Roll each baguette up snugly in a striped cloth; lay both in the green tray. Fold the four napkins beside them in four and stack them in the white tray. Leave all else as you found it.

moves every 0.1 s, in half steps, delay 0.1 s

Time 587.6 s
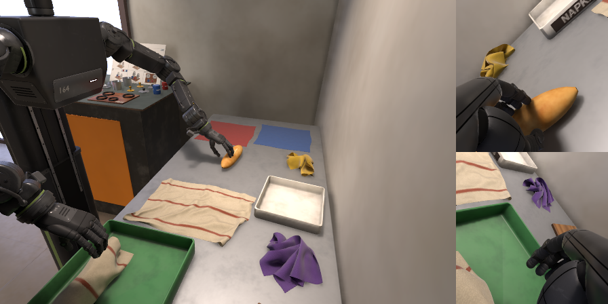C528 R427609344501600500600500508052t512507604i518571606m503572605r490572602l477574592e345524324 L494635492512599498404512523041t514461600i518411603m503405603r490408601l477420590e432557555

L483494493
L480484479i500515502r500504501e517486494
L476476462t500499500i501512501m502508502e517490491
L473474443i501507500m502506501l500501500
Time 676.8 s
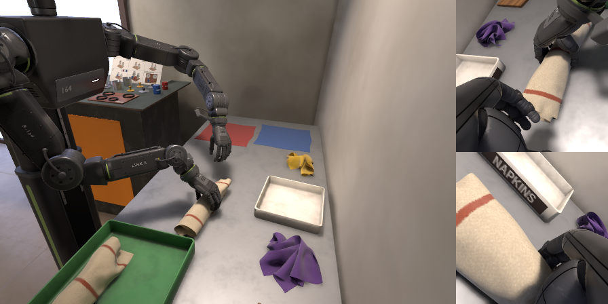C528 R487639417503600499596496474046t516509605i517570607m503565608r489565602l477563592e393594395 L490617459475596507452481586032t513483604i518439605m503438605r490438602l477436592e455543536

Rr500497499l500499500
hold
hold
hold
hold
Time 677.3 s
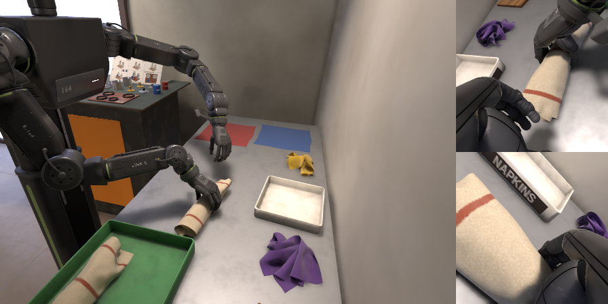C528 R487639417503600499596496474046t516509605i517570607m502565608r489565602l477562592e393594395 L490617459475596507452481586032t513483604i518439605m503438605r490438602l477436592e455543536

hold
hold
hold
R497494498
R497490498
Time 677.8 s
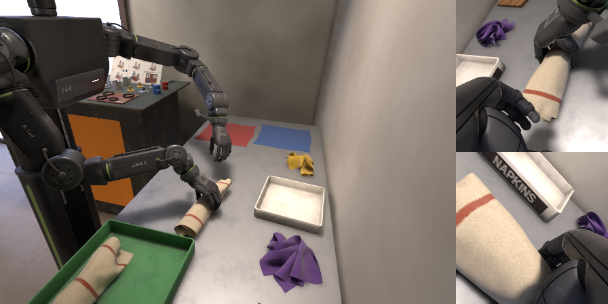C528 R487639417503600499596496474046t516509605i517570607m502565608r489565602l477562592e393594395 L490617459475596507452481586032t513483604i518439605m503438605r490438602l477436592e455543536

R497482498
R496476500
R496470500
R494466499
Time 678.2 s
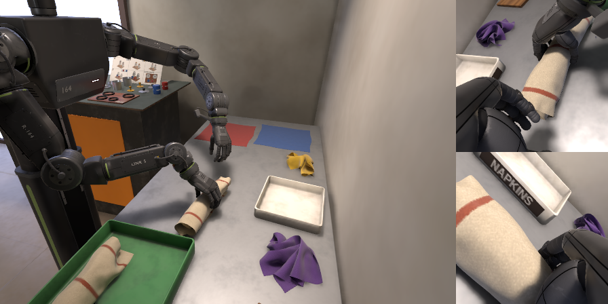C528 R487636417503600499596496474046t516509605i517570607m502565608r489565602l477562592e393594395 L490617459475596507452481586032t513483604i518439605m503438605r490438602l477436592e455543536

R494464499
R494462499
R493464500
R496468500m501481495
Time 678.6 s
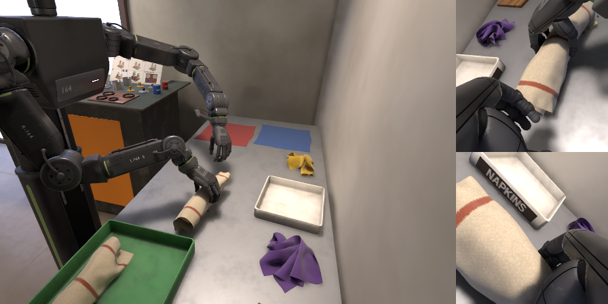C528 R487631417504600499596496474046t516509605i517570607m502565608r489565602l477562592e392594394 L490617459475596507452481586032t513483604i518439605m503438605r490438602l477436592e455543536

R496476500
R497482498
Ri500495499l500499500
R498494499
